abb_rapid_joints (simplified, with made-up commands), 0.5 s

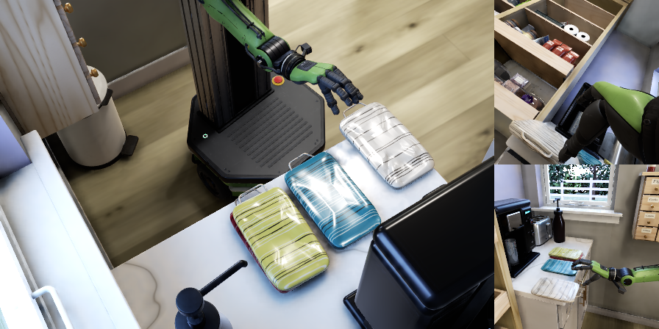R joints -13 1 92 21 -1, 513 -162 992, 88 -1 -47, 47 3 88, 96, tips 15 -9 124, 21 101 126, 4 103 125, -12 104 121. Torso joints 872. Camera 1041 -864 2149, -41 32 -85, 67 74 -5
MoveAbsJ [-13.3,1.2,91.6,20.7,-0.8], v10, fine, tool0;
g_MoveTo 96.0;
Set_thumb [15.3,-9.4,123.9];
Set_index [20.7,101.0,125.7];
Set_middle [4.4,103.2,125.5];
Set_ring [-12.4,104.3,121.3];
Set_torso [872.0];

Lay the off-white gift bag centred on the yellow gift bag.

MoveAbsJ [-12.5,1.4,86.0,26.7,-0.1], v50, fine, tool0;
g_MoveTo 82.4;
Set_thumb [15.3,-2.7,124.8];
Set_index [21.0,94.7,125.2];
Set_middle [4.4,94.1,125.5];
Set_ring [-12.3,94.4,121.3];
